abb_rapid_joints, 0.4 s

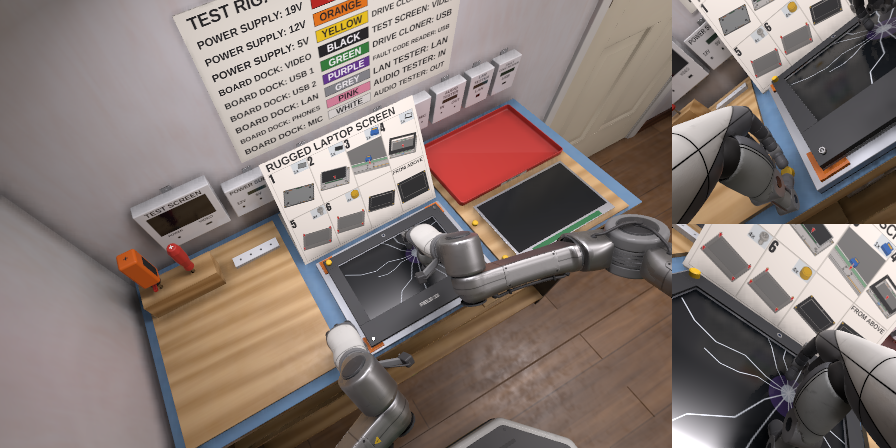R joints 57 27 -68 99 25 -85 82, 676 -6 830, 2 0 -100, 100 -4 2, 34, tips 14 16 125, 16 85 127, 7 47 80, -11 43 71. L joints 35 63 -58 131 25 -76 76, 554 247 830, 0 -1 -100, -100 0 0, 1, tips 18 -39 123, 19 -62 124, 7 -49 67, -11 -47 60. Torso joints 679. Base. Camera 335 300 1726, 51 -17 -85, -46 -88 -10
T_ROB_R: MoveAbsJ [57.4,26.7,-67.7,98.7,25.0,-85.1,81.5], vmax, fine, tool0;
T_ROB_R: g_MoveTo 34.1;
T_ROB_R: Set_thumb [13.8,15.9,124.6];
T_ROB_R: Set_index [16.2,85.4,126.5];
T_ROB_R: Set_middle [7.0,47.0,80.0];
T_ROB_R: Set_ring [-10.7,43.4,71.1];
T_ROB_L: MoveAbsJ [34.6,62.9,-57.9,131.0,24.6,-75.8,76.5], vmax, fine, tool0;
T_ROB_L: g_MoveTo 1.0;
T_ROB_L: Set_thumb [17.7,-38.6,122.5];
T_ROB_L: Set_index [18.8,-62.2,123.5];
T_ROB_L: Set_middle [7.2,-49.3,67.1];
T_ROB_L: Set_ring [-10.8,-47.0,60.2];
Set_torso [678.9];
Set_base [0.0,0.0,0.0];

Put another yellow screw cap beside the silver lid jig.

T_ROB_R: MoveAbsJ [56.8,26.5,-68.5,98.4,23.6,-84.5,82.1], vmax, fine, tool0;
T_ROB_R: g_MoveTo 38.8;
T_ROB_R: Set_thumb [12.7,11.5,127.4];
T_ROB_R: Set_index [16.3,85.2,126.0];
T_ROB_R: Set_middle [7.1,47.1,79.6];
T_ROB_R: Set_ring [-10.7,43.5,70.8];
T_ROB_L: MoveAbsJ [32.5,61.6,-58.8,128.6,21.5,-73.6,76.2], vmax, fine, tool0;
T_ROB_L: g_MoveTo 0.0;
T_ROB_L: Set_thumb [17.7,-50.6,117.5];
T_ROB_L: Set_index [21.2,-50.3,117.7];
T_ROB_L: Set_middle [7.2,-49.3,67.0];
T_ROB_L: Set_ring [-10.8,-46.3,60.6];
Set_base [0.0,0.1,0.0];
